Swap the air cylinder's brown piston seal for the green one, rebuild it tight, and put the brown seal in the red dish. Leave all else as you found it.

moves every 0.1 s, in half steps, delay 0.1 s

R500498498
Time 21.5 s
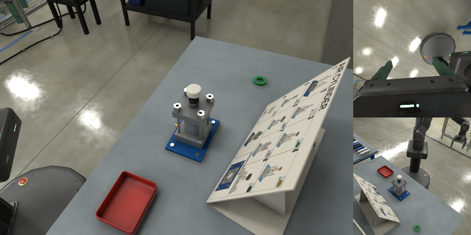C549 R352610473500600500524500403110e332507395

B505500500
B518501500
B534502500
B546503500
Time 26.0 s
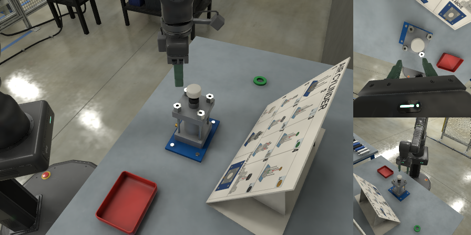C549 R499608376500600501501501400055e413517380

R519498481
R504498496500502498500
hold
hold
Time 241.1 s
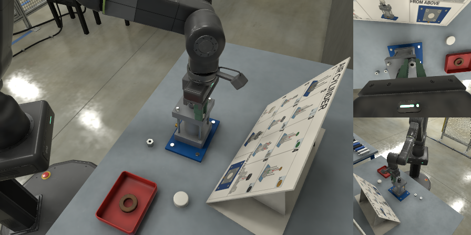C549 R511628361500600500447500415018e429528375

R496498502500614500500
R496498502500614500500
R496498502500614500500
R496498502500614500500
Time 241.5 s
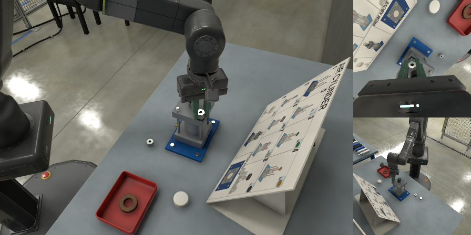C549 R511628361500600500401500486018e429529375

R496498502500614500500
R498498502500614500500
R498498502500614500500
R498498502500606500514
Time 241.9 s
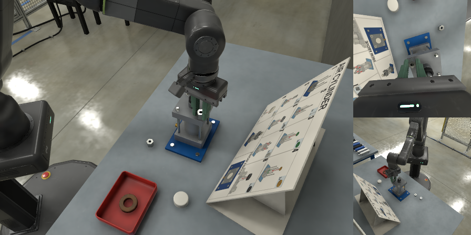C549 R511628361500600500426500567018e429529374

R498498502500566500508
hold
hold
hold
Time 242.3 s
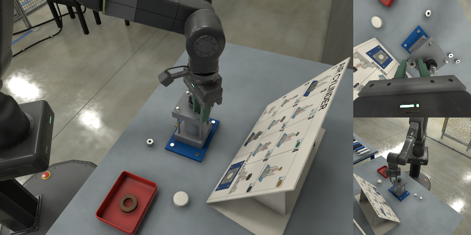C549 R511628361500600500458500591026e429529375

hold
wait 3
R498498500500452500500
R498498500500404500500
R498498500500388498500
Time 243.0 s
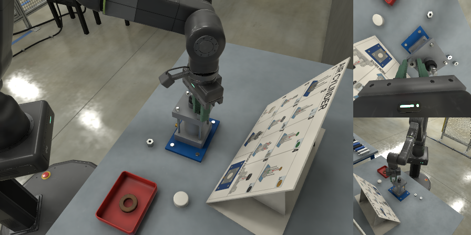C549 R511628361500600500445500583026e429529375

R496498500500386498500
R496498500500386500500
R498500500500386500500
R500500500500386500500
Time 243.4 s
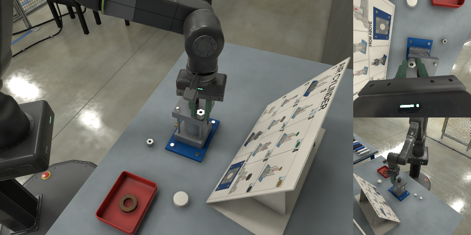C549 R511628361500600500401500512026e428528375

R498498500500386500500
R498498502500386500500
R498498502500386500500
R498498500500386500500
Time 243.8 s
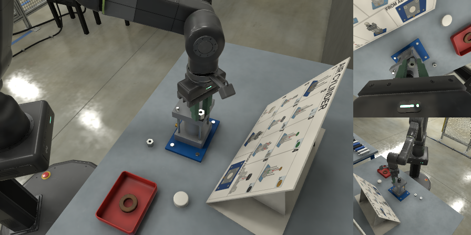C549 R511628361500600500427500431026e429528374

R498498500500386500500
R498498500500386500500
R498498500500386500500
R498498500500388500500
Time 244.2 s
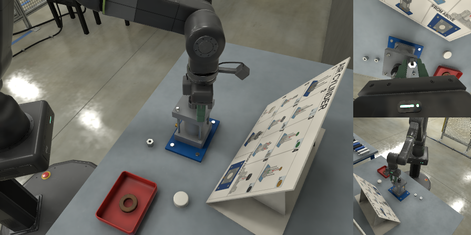C549 R511628361500600500506500400026e429529374

R496498500500388498500
R496498500500386498500
R498498500498386500500
R500500500498386500500
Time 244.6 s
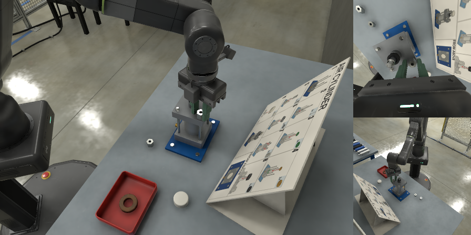C549 R511628361500600501580500440026e428528374

R498500502500386500500
R496498500500386500500
R498498500500386500500
R498498500500386500500
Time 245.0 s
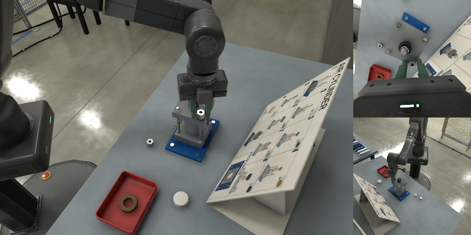C549 R511629361500600500597500523026e429529375

R498498500500394500474
R498498500500434500500
hold
hold
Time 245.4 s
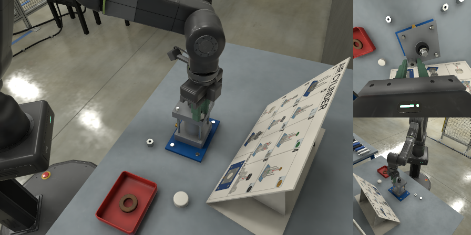C549 R511628361500600500558500581026e429529375

hold
hold
R498498500500508500500
R498498500500548500500
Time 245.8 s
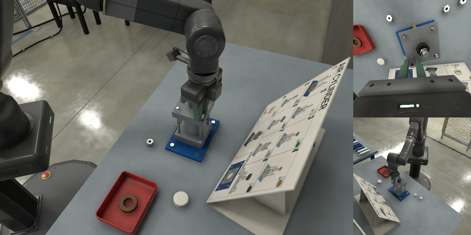C549 R511629361500600500558500582018e429529375

R498498500500590498500
R498498500500610498500
R498498500500614500500
R498498500500614500500
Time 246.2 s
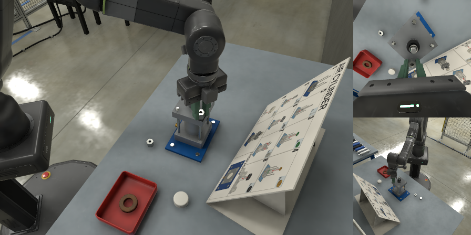C549 R511629361500600500593500537018e429529375

R498498500500614500500
R496498500500614500500
R496498500500614500500
R496498500500614500500
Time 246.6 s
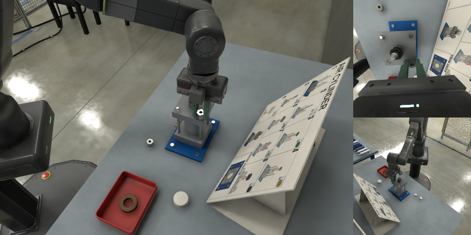C549 R511629361500600500588500453018e429529374

R496498500500614500500
R496498500500614500500
R496498500500614500500
R496498500500614500500
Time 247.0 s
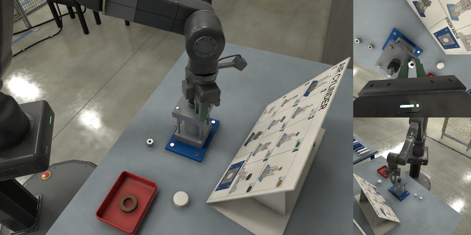C549 R511629361500600500520500402018e429528374

R496498502500614500500
R496498502500614500500
R496498502500614500500
R496498502500614500500
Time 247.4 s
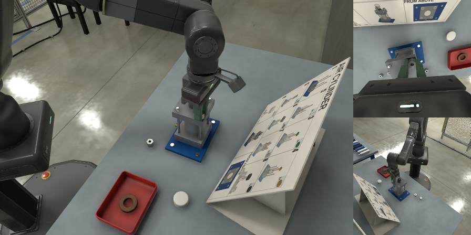C549 R511629361500600500438500422018e429528375

R496498502500614500500
R496498502500614500500
R496498502500614500500
R496498502500614500500
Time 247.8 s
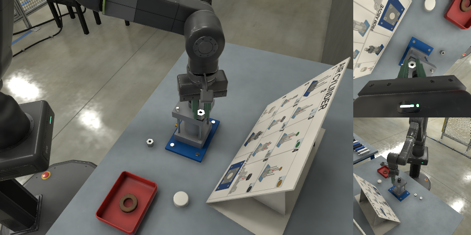C549 R511629361500600500400500497018e429528375

R496498502500614500500
R498498502500614500500
R498498502500606500514
R498498502500564500508
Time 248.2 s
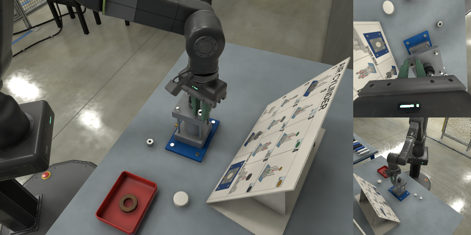C549 R511629361500600500434500575018e429529375

R498498502500522500500
hold
hold
hold
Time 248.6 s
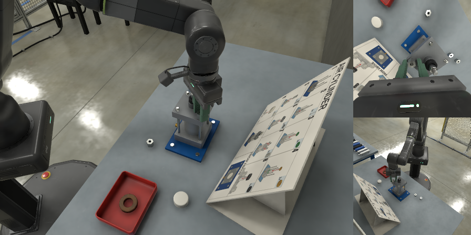C549 R511629361500600500458500591026e429529375

R498498500500492500500
R498498500500452500500
R496498500500408500500
R496498500500388500500
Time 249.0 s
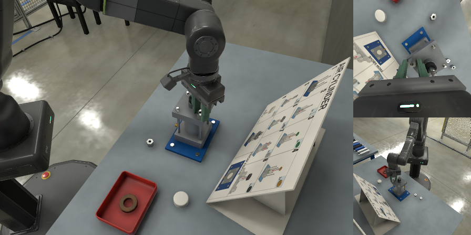C549 R511629361500600500436500577026e429529375

R498498500500386500500
R498498500500386500500
R498500500500386500500
R498498500500386500500
